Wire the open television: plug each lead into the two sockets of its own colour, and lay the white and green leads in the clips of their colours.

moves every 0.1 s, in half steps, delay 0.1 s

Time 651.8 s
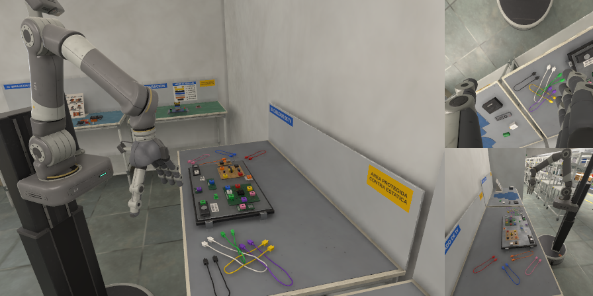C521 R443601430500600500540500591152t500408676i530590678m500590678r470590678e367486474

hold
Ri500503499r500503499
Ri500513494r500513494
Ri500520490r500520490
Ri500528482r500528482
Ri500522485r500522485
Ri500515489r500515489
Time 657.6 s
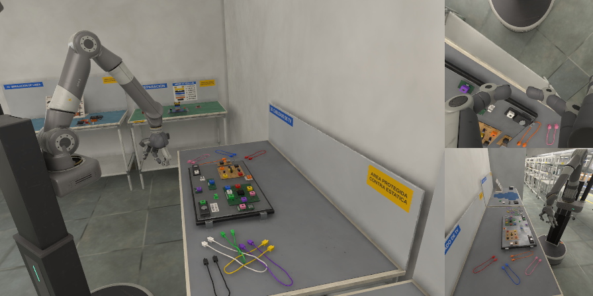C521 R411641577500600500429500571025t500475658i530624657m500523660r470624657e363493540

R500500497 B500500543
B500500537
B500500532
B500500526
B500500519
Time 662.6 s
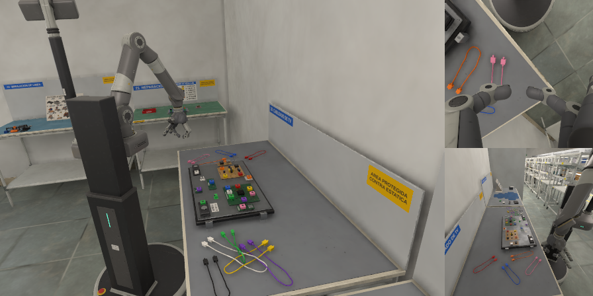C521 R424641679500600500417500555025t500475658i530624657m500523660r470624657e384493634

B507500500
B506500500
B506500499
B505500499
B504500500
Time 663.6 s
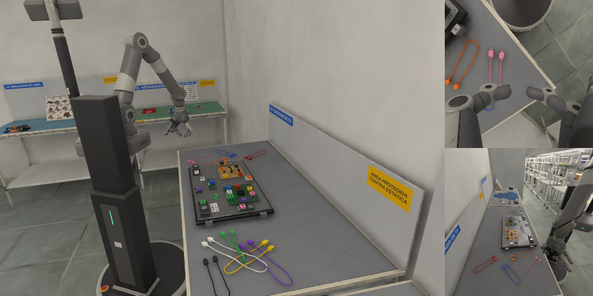C521 R425641684500600500417500556025t500475658i530624657m500523660r470624657e386493639

hold
hold
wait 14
R504500495
R521498471
R542496443
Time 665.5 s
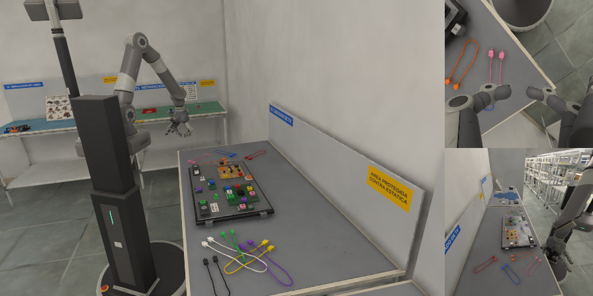C521 R426641684500600500417500556025t500475658i530624657m500523660r470624657e386493639

R561494418
R570492407
R574492402
R574494399
R574494399
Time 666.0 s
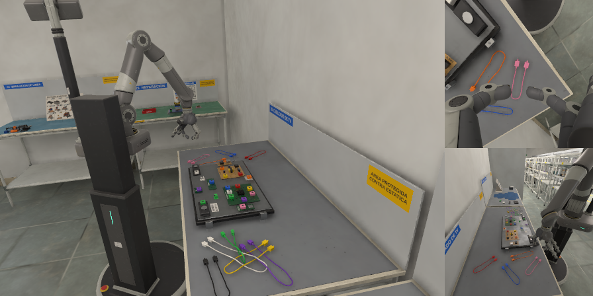C521 R442640662500600501417499555025t500475658i530624657m500523660r470624657e393491629

R575494400
R575492400
R575492400
R574494399
R574494402e537512479
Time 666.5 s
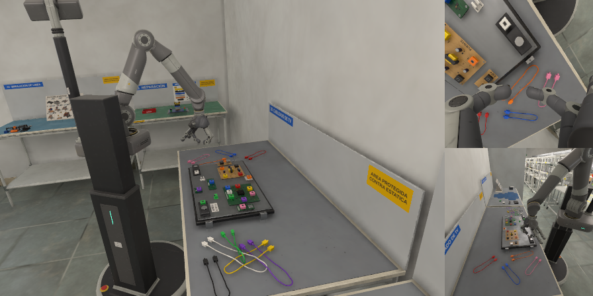C521 R465637631500600501417499555025t500475658i530624657m500523660r470624657e405492617

R568494408
R558496421
R544496442
R528496464
R512498483
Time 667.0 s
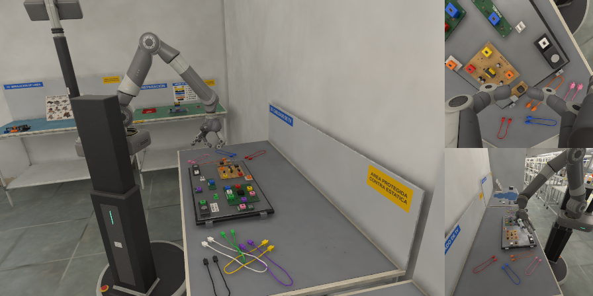C521 R480636610499600501417499555025t500475658i530624657m500523660r470624657e412495612

R502500496
hold
hold
R502504513499520498500
R508510524500542500500
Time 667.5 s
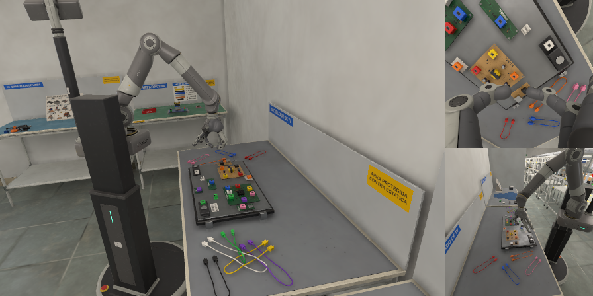C521 R481636608500600500417500556025t500475658i530624657m500523660r470624657e413496612

R511514534500554500500
R513516538500562500500
R512516539501568502500
R512516539501568502500
R513516540500568500500
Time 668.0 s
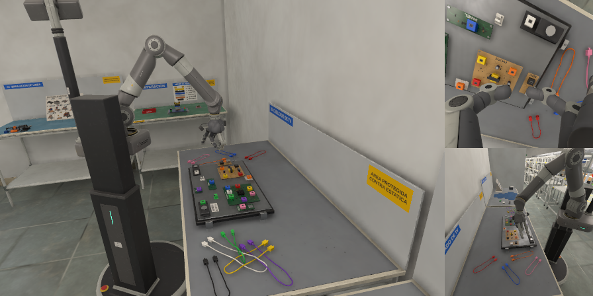C521 R484640617500600501457499590025t500475658i530624657m500523660r470624657e416500620

R513516540502570499500e505522549
R513516540502568499500
R513516540500568500500
R513516540500568500500
R512516539502568499500
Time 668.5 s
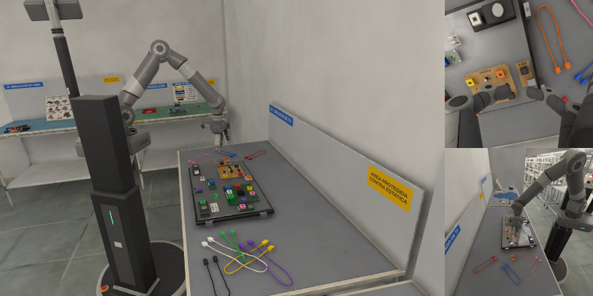C521 R488644628500600501522499597025t500475658i530624657m500523660r470624657e418506634

R512516539502570499500
R513516540502568499500
R511518542500568497500
R513518540500568497500e491536557
R512516539502568499500
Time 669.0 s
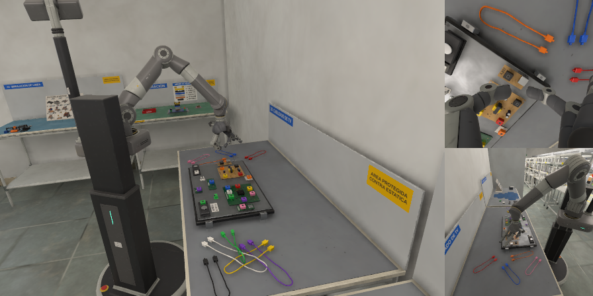C521 R492649640502600501578498562025t500475658i530624657m500523660r470624657e417514647

R513516540500568500500
R513516540500568500500
R511516542500568497500
R511516542500570497500
R513518540502570499500
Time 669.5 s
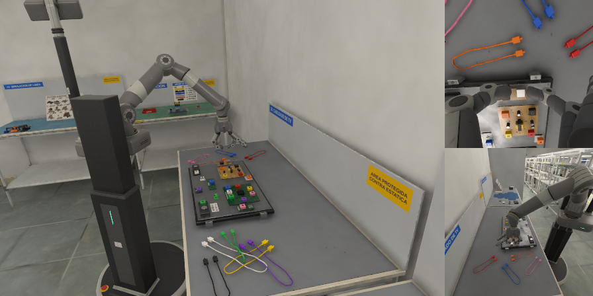C521 R495654651503600500600497500025t500475658i530624657m500523660r470624657e415526662

R513518540499568498500e486556548
R513516540499568498500e485558546
R511516542500568497500e489556538
R515516539500568497500e491556532
R515518539500568500500e496560528
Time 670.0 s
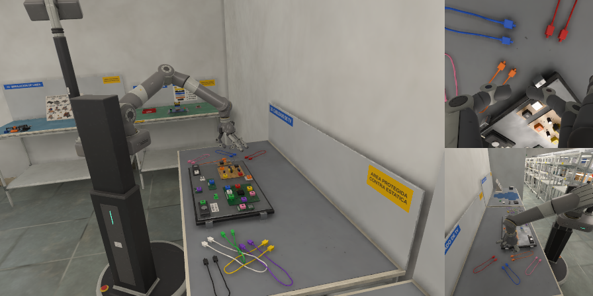C521 R499658662503600497578496438025t500475658i530624657m500523660r470624657e411541674

R513518540500568500500
R513516540499568498500
R513516540499570498500
R515516539500570497500
R515518539500568497500
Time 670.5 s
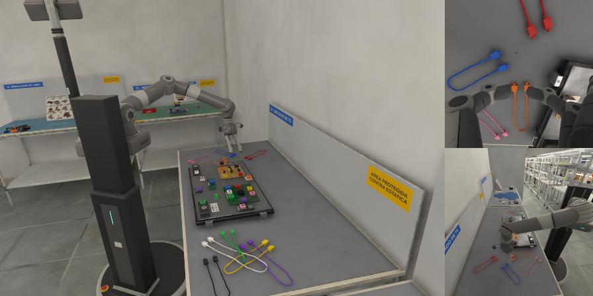C521 R503663673501600495522495403025t500475658i530624657m500523660r470624657e411557681

R513518540500568500500
R513516540500568500500
R515518536500566500500e513552498
R512520536500564500500
R510522530500552500500
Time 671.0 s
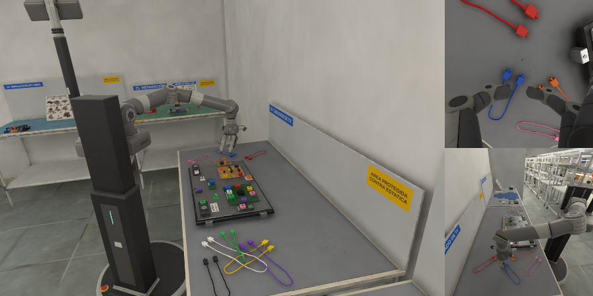C521 R507668684497600494458494410025t500475658i530624657m500523660r470624657e414572682

R509522521502538499500
R504520509502522499500
R501514504502508499500
R500508503
R498502501500500500500
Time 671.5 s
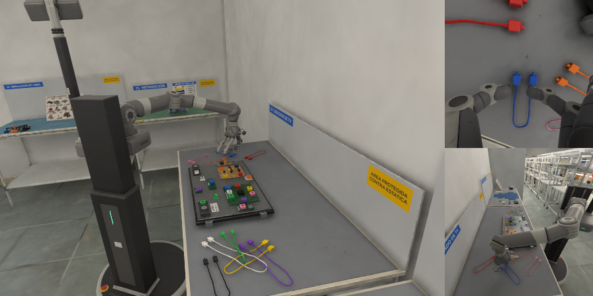C521 R508673690496600495432494427025t500475658i530624657m500523660r470624657e417579680

R500500500
hold
hold
R501512502500502500500
R502524503
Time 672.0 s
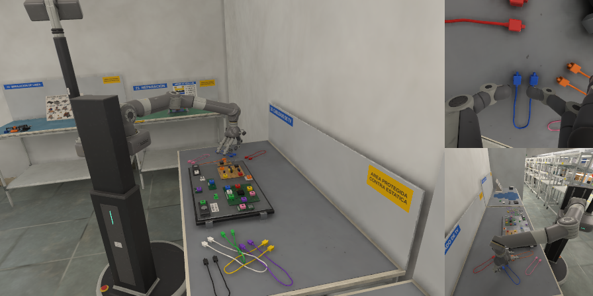C521 R508674690496600495431494428025t500475658i530624657m500523660r470624657e417579680

R503530500
R503526500
R505516506
R508508511
R518504517
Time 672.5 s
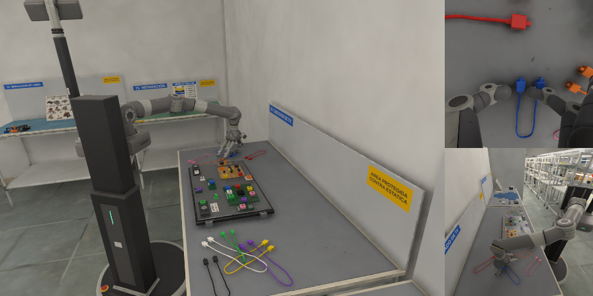C521 R510680691496600495431494428025t500475658i530624657m500523660r470624657e419583679

R523506520
R515508514
R505510506
hold
hold
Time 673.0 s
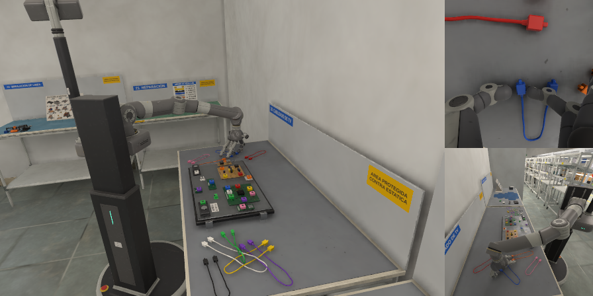C521 R513682694496600495431494428024t500476657i530624657m500523660r470624657e424587675

Rt500503501m500497500
Rt500504501m500495500
hold
Rt500503500m500495500
Rt500503500m500495500
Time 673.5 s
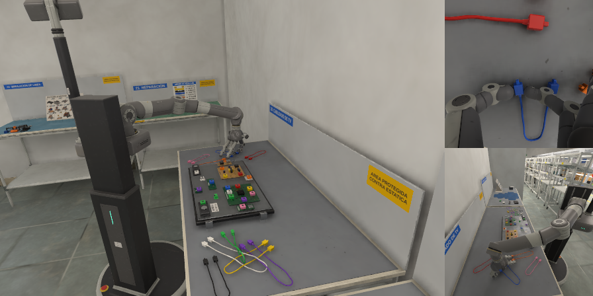C521 R513682695496600496431494428016t500479657i530624657m500519660r470624657e424587675

Rm500495500
Rt500499500i500499501m500498499r500499501
Rt500501499i500495504m500495497r500495504
Rt500503498i500493506m500492495r500493506
Ri500493506r500493506
Rt500505498i500492506m500491496r500492506
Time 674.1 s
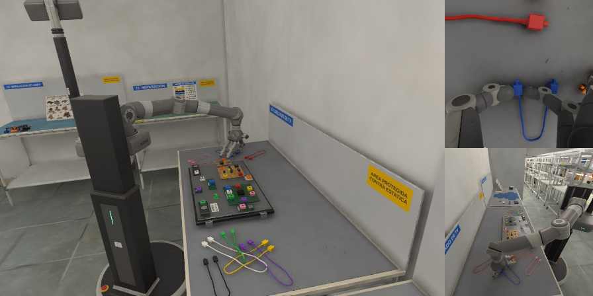C521 R513682695496600495431494428013t500480657i530621660m500516659r470621660e424587675

R499502498i500492506m500492497r500492506
Ri500492506r500492506
Ri500492505r500492505
R499492498i500492505r500492505
R499480498
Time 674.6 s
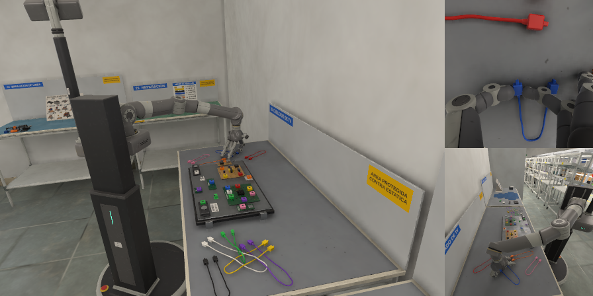C521 R513682694496600495431494428012t500480657i530611668m500515659r470611668e424587675

R501466494500492500500t500506498i500492504m500491496r500492504
R505456486500482500500
R508448474500468500500i500494503r500494503e495468506
R510446460498454501500i500494503r500494503
R511446452497442502500
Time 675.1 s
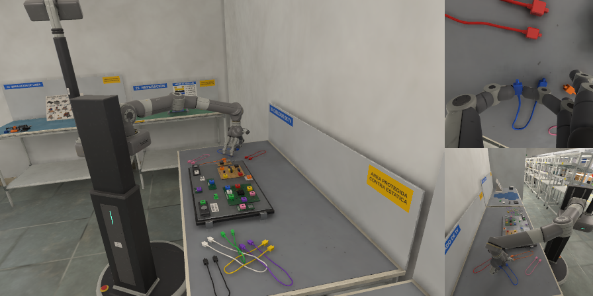C521 R514672691497600495442494419011t500481657i530600674m500515660r470600674e422580676

R513448448497436502500
R514458442496434501500
R516466438496432501500
R515478434496432501500e504462492
R517488430497432500500e506466491
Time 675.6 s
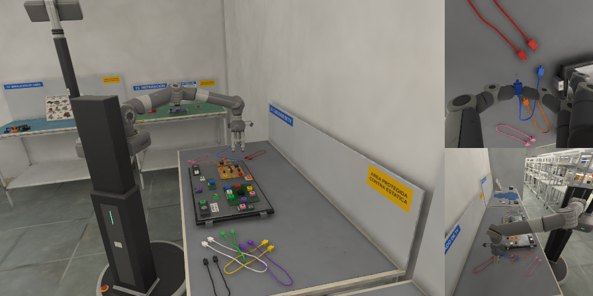C521 R518660676500600491499491400011t500481657i530595676m500515660r470595676e422566675

R516504432497432500500
R515518434496432498500
R514532439496434498500
R512542446497438500500
R507544457499450498500
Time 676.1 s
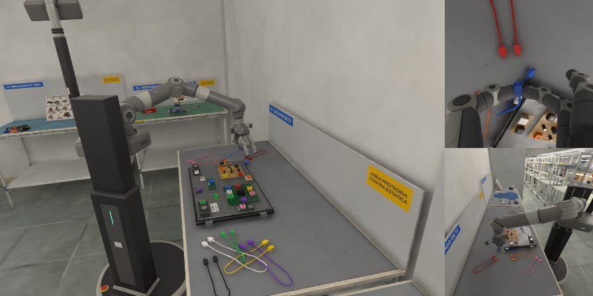C521 R522662657507599490560488421011t500481657i530595676m500515660r470595676e425558671

R507540470500464497500
R504530482499478498500
R502520493499490498500
R499510498
R499502498
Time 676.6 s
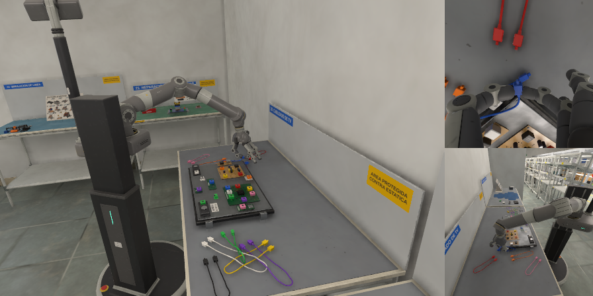C521 R524672650511599492581487443011t500481657i530595676m500515660r470595676e430558667

R500500500500500500500
hold
hold
hold
hold
